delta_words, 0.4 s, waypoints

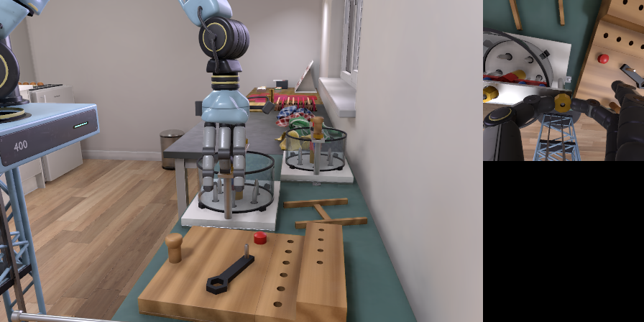R -35 264 802, 0 100 -6, -4 -6 -100, 23, tips 0 -25 157, 30 95 176, 0 21 159, -30 95 176. Camera 406, 0 29 96, 100 1 0

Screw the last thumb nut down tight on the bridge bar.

R left 1 down 1 near 2 cw 48 tipleft 1 open 2t500499499i500501499m500501500r500500500
